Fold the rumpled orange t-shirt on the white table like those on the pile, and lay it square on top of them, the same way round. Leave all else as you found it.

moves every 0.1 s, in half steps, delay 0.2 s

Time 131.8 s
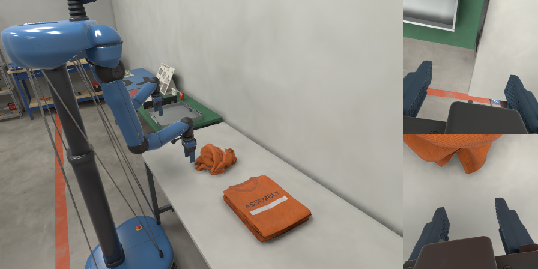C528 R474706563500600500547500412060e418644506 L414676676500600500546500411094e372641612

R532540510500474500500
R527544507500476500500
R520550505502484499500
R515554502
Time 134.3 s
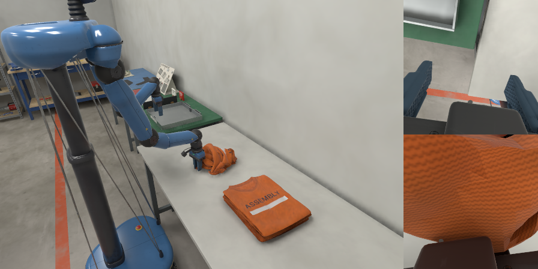C528 R484727566500600500567500426017e429640514 L414676676500600500546500411094e372641612

R500500500501500502490
R501500502500500500475
hold
hold
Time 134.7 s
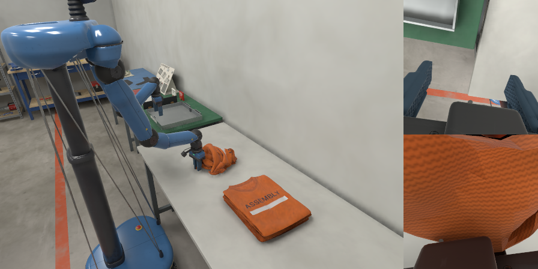C528 R484727565500600500567500426013e429640514 L414676676500600500546500411094e372641612

hold
hold
hold
hold
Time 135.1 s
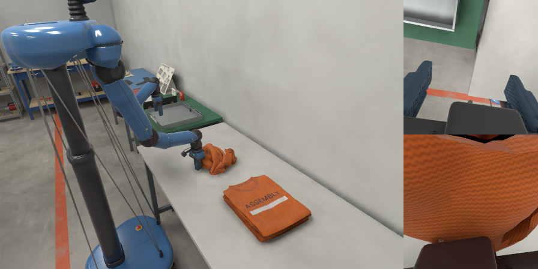C528 R484727566500600500567500426005e429640515 L414676676500600500546500411094e372641612

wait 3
R490482495
R482462487501500498500
R474440482503500495500
R472422483505498495500
R483412490510498491500
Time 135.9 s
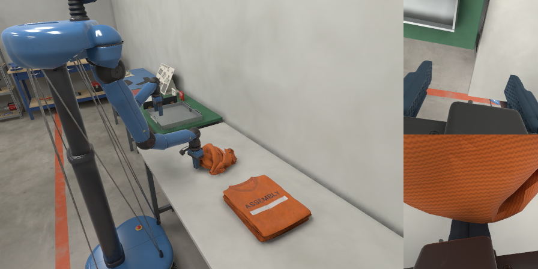C528 R482721564501600501567500426005e426642511 L414676676500600500546500411094e372641612

R496406499513500486500
R504404505516500483500
R507406509517500480500
R507404509517500480500
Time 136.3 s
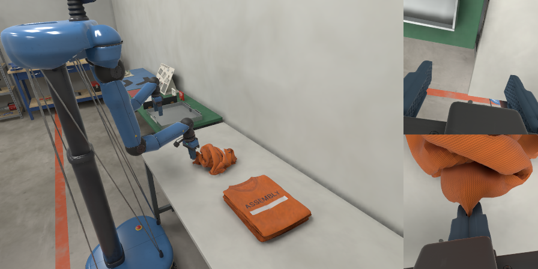C528 R479702562510599509567500426005e416644503 L414676676500600500546500411094e372641612

R507402509519500480500
R509402510519500480500
R509404510519500480500
R510402512517500480500
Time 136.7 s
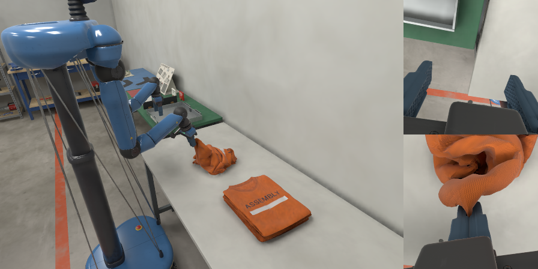C528 R480680564525594523568500426005e410645497 L414676676500600500546500411094e372641612

R510402512517500480500
R512404513517500480500
R515404515518500482500
R515402515516500483500
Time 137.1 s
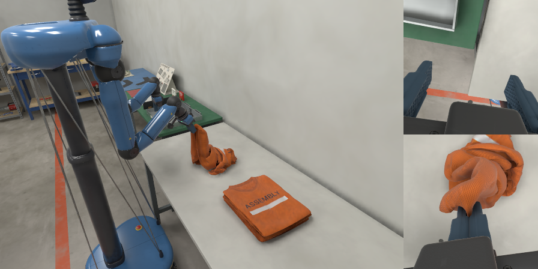C528 R482659566538586535568500426005e409645496 L414676676500600500546500411094e372641612

R515402516515500481500
R518404518517500480500
R518404518518500482500
R518404520516500483500
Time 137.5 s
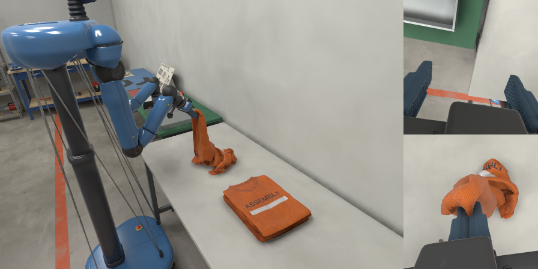C528 R486637570549574545568500426005e412645500 L414676676500600500546500411094e372641612

R518408520516500483500
R515424516513500486500
R510446512509500489500
R504472505
